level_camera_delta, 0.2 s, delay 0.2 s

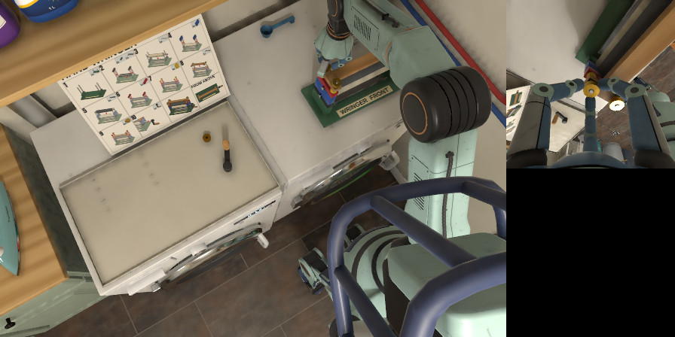R 202 926 577, -1 100 0, 55 0 -84, 25, tips 0 -20 144, 17 11 146, -19 10 145. Base. Camera 1125, 0 96 29, 100 0 0

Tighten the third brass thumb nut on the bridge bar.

R500500500500477500501t500499500i500500500m500500500 B500500500
